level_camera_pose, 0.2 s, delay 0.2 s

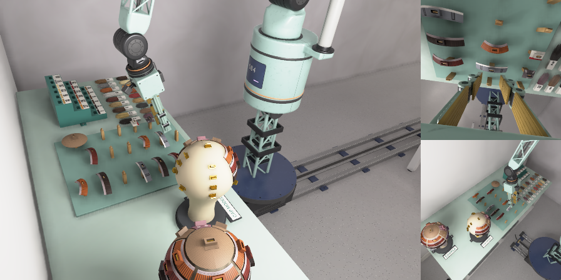R -129 685 1033, 27 95 16, -50 0 86, 52. Camera 788, 5 59 81, 100 -8 0
R468671508527595516450500586052

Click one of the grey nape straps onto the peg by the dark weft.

R468679508526595516450500586012
